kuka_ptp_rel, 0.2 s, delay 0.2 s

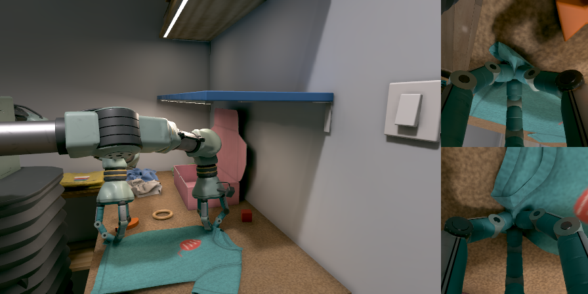R joints 93 -6 -115 44 -103 92 20, 630 -2 21, 6 -10 -99, -100 0 -6, 2, tips 0 -10 143, 9 5 143, -7 4 143. L joints 66 22 -74 123 -143 109 120, 371 -12 21, 0 -30 -95, 50 83 -26, 2, tips 0 9 144, 8 -4 143, -8 -5 143. Torso joints 265. Base. Camera 485 -735 385, 22 96 -17, 97 -23 1

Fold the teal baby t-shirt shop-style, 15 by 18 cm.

R: PTP_REL {A1 -0.02, A2 -0.03, A3 0.00, A4 -0.07, A5 -0.01, A6 0.02, A7 -0.04}
R: GRIP(7.9)
L: PTP_REL {A1 -0.01, A2 0.08, A3 0.03, A4 -0.07, A5 0.05, A6 -0.05, A7 -0.13}
L: GRIP(9.6)
